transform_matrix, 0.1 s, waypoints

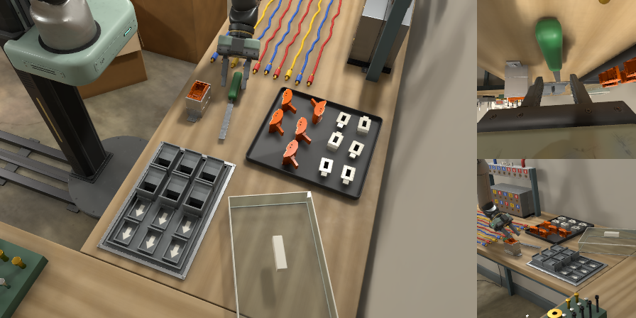R 501 48 49, 13 -75 -65, 98 17 0, 45. Base. Camera 774 -690 814, -19 54 -82, 94 35 2
matrix: -0.110 0.985 0.134 0.501 0.640 0.174 -0.749 0.048 -0.761 0.003 -0.649 0.049; gripper: 0.045
base: 0.000 0.000 0.000

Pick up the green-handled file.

matrix: -0.100 0.987 0.124 0.501 0.643 0.160 -0.749 0.048 -0.760 0.005 -0.650 0.047; gripper: 0.046
